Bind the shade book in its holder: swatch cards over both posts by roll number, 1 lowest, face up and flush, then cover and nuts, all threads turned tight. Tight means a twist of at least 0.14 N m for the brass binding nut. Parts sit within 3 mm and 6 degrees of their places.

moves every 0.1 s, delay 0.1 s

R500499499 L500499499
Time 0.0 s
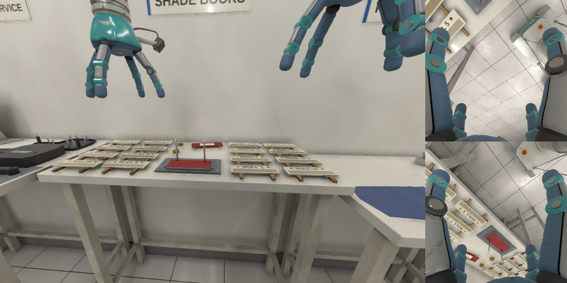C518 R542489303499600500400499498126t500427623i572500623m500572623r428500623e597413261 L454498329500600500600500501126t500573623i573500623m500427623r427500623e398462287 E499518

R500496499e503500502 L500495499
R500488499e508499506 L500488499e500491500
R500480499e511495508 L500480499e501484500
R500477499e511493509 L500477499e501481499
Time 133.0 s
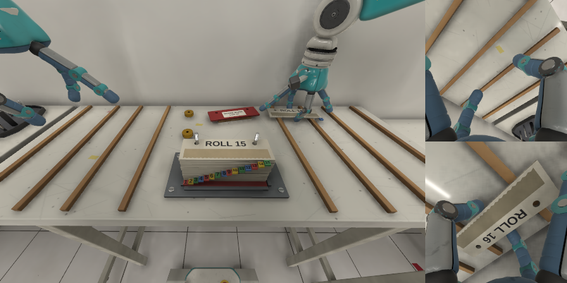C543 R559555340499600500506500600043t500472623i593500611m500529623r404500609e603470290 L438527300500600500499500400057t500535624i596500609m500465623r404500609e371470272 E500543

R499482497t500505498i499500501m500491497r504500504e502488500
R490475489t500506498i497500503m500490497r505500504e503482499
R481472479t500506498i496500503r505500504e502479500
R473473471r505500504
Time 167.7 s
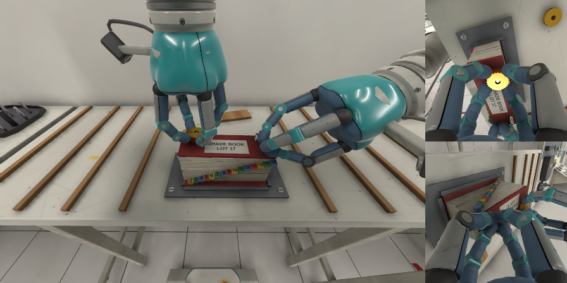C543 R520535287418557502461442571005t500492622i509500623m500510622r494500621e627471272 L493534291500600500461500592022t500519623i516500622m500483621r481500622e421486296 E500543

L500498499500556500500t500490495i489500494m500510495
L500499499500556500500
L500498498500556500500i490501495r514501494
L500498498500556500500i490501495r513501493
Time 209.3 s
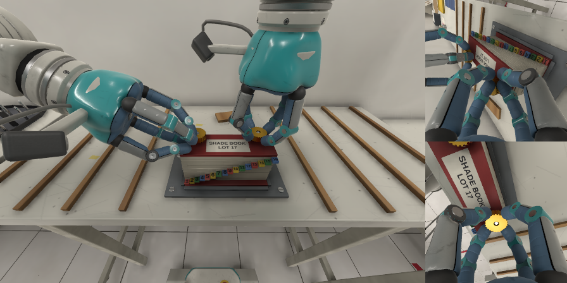C543 R518535293500600500589500545022t500483622i517500622m500518622r482500623e590479295 L490534287583556501469547418008t500511623i511500623m500489623r489500623e376494271 E500543

R500499501500556500500t500506498i489500495m500488495r513500494
R500499501500556500500t500507497i488500494m500487494r515500493
R501499501500556500500t500507497i487500494m500486493r516500492
R501499501500556500500t500505497i490500495m500488494r513500493
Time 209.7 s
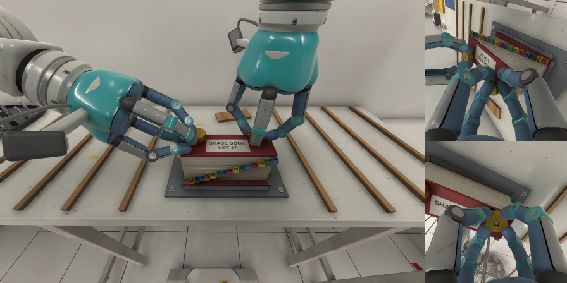C543 R518535293500600500589500454021t500483622i517500622m500518622r482500623e590482294 L490534287583556501469547418008t500511623i511500623m500489623r489500623e376494271 E500543

R501499501500556500500t500504498i492500496m500490495r512500494
R501499501500555500500t500505497i490500495m500488494r513500493
R501499501500556500500t500507497i488500494m500486493r515500492
R501499500500556500500i487500494r516500492
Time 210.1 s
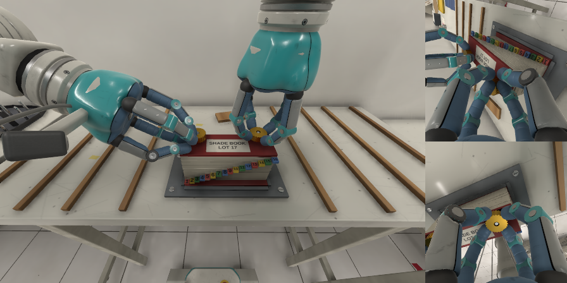C543 R518535293500600500527500404022t500483621i517500622m500519622r482500622e590486293 L490534287583556501469547418008t500511623i511500623m500489623r489500623e376494271 E500543

R501499500500556500500
R501499500500555500500m499485493
R501499500500556500500e499508498
R501499500500556500500
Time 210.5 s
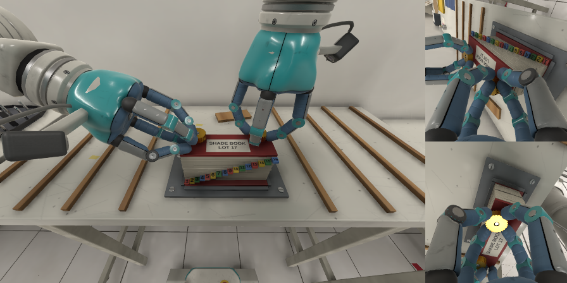C543 R518535293499600500447500415021t500484621i517500622m500519622r483500622e590491291 L490534287583556500469547418008t500511623i511500623m500489623r489500623e376494271 E500543

R501499500499552500500
R501499500499533500500
hold
Lm500511496
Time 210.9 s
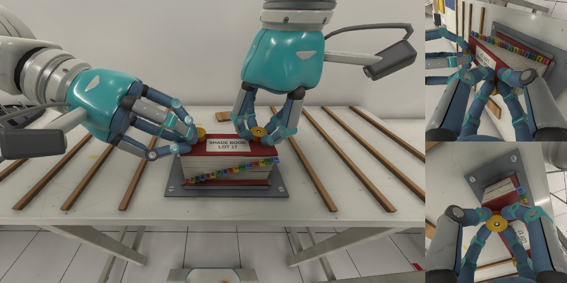C543 R518534293499600500405499469021t500484621i517500622m500519622r483500622e589494290 L490534287583556500468547418008t500511623i511500623m500489623r489500623e376494271 E500543

hold
Rt500505498i490500496m499489495r511500495
R500498500t500502500i496500499m500496499r504500499
R500498500500496500500t500499500i501500500m500501500r499500500 Lm500510495
R500498500500477500500t500498500i502500500m500502500r498500500
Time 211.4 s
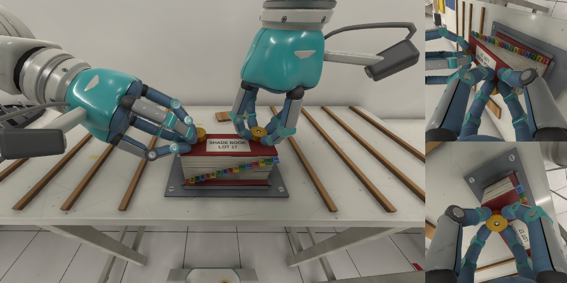C543 R518534293500600500405499470023t500483622i518500622m500519623r482500623e589494290 L490533287583556501469547418008t500511623i511500623m500490624r489500623e376494271 E500543

R500498501501456500500t500497499i503500499m500503499r497500499
R500498501501447500500t500496500i504500500m500504500r496500500
R500499500500444500500t500494501i506500500m500506500r494500500
R500499500500444500500t500494501i505500501m500504501r495500501
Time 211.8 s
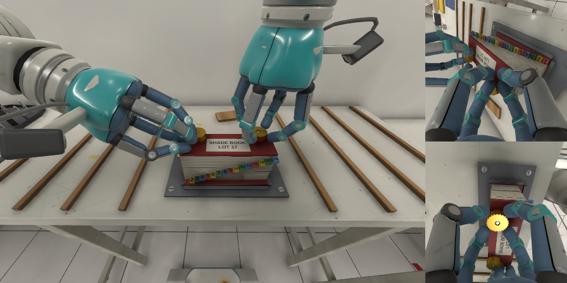C543 R518534293500600500433500426029t500480621i521500622m500522622r479500622e590491292 L490533287583556501469547418008t500511623i511500623m500489624r489500623e376494271 E500543

R500499500500445500500
R499499500500445500500i502500501 Lm500510495r495500502
R499500501500444500500r498500500 Lm500510495
R499499500501444500500t500499501 Lm500510494r496500501
